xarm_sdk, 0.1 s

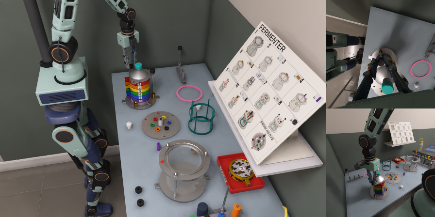R 327 130 206, -1 1 -100, 88 48 0, 25. Base. Camera 235 -1204 1065, 15 73 -67, 98 -20 0
arm.set_servo_cartesian([326.7, 129.7, 206.4, -179.9, -0.6, 118.4])
arm.set_gripper_position(155)
base.move(0.0, 0.0, 0.0)

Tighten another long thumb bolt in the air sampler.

arm.set_servo_cartesian([330.4, 127.9, 208.4, -180.0, -0.1, 88.7])
arm.set_gripper_position(0)
base.move(0.1, -0.1, 0.0)
